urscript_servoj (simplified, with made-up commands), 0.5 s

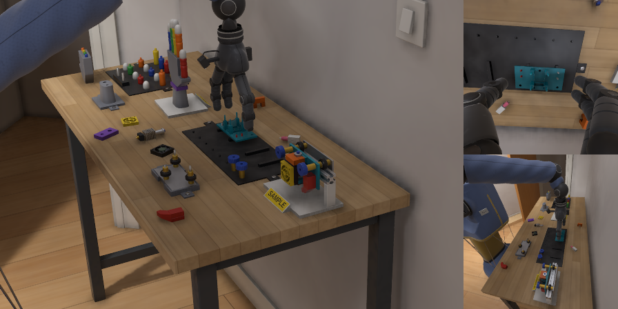R joints 124 13 -117 93 -70 32 65, 787 26 63, 1 0 -100, -21 98 0, 127, tips 0 -75 177, 15 74 178, -15 74 178. Torso joints 405. Base. Camera 449 -1667 759, 17 89 -42, 98 -21 -5
servoj([2.1704, 0.2285, -2.0360, 1.6172, -1.2293, 0.5552, 1.1359])
rq_move(43)
set_thumb([0.000, -0.075, 0.177])
set_index([0.015, 0.074, 0.178])
set_middle([-0.015, 0.074, 0.178])
set_torso([0.405])
set_base([0.000, 0.000, 0.0000])

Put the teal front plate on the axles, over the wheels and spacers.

servoj([2.1399, 0.2335, -2.0545, 1.6389, -1.1942, 0.5160, 1.1572])
rq_move(42)
set_thumb([0.000, -0.076, 0.177])
set_base([0.000, 0.000, -0.0002])
